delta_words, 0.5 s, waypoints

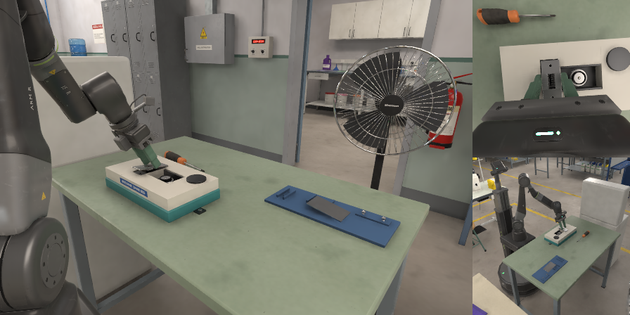R -237 289 779, 33 89 31, 75 -5 -65, 40. Base. Camera 371, 0 33 94, 100 -1 0

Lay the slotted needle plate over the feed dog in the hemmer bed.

R right 2 down 6 away 1 tipaway 3 tipright 2 close 3 B500500500
